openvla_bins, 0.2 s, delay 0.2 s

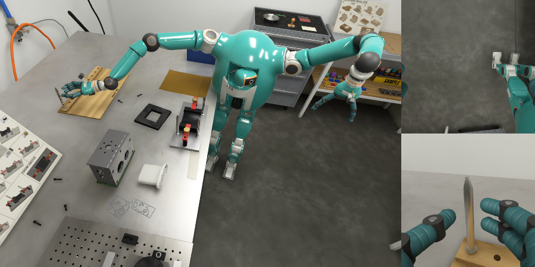R -693 -212 1157, -98 21 -5, -19 -75 64, 26, tips 0 -22 146, 12 21 146, -12 21 147. L 559 -91 954, -7 66 74, -93 -31 18, 126, tips 0 75 145, 12 -74 147, -12 -74 147. Base. Camera 1804, 8 -66 -75

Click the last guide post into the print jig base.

119 130 127 128 128 128 52 128 128 128 128 128 128 128 128 128 128 128 128 128 128 128 255 128 128 128 128 128 128 128 128 128 128 128 128
